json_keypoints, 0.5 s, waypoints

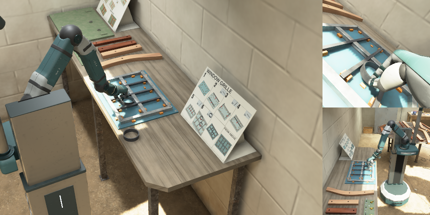R 270 -490 38, 20 -10 -97, 15 -98 13, 0, tips 15 39 124, 16 53 126, 6 44 70. Base. Camera -1530 218 1431, 71 -37 -60, -47 -88 0
{"arm": {"points": [246.3, -478.5, 155.1, 268.8, -480.2, 36.8, 271.9, -499.8, 39.4], "thumb": [15.3, 39.4, 124.0], "index": [16.4, 52.6, 125.9], "middle": [6.2, 43.7, 70.2]}, "base": [0.0, 0.0, 0.000]}

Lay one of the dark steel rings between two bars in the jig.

{"arm": {"points": [250.0, -486.9, 148.2, 268.8, -480.2, 29.5, 272.1, -500.1, 30.6], "thumb": [16.9, 51.4, 119.8], "index": [18.9, 38.1, 120.4], "middle": [6.2, 43.7, 70.1]}, "base": [0.2, 0.0, 0.000]}
